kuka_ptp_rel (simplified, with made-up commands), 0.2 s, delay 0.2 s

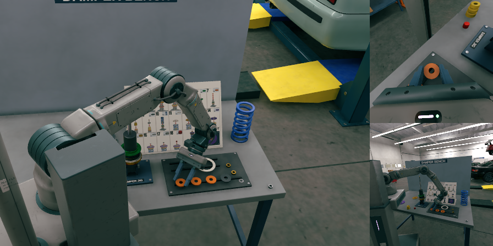R joints 83 76 -2 73 -8 75 -9, 63 -436 33, -23 67 -71, 95 32 0, 40. Torso joints 590. Base. Camera -647 177 1053, 60 -51 -62, -61 -79 6

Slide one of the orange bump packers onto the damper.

PTP_REL {A1 -1.39, A2 -6.64, A3 1.32, A4 6.10, A5 -1.79, A6 0.32, A7 0.39}
GRIP(34.7)
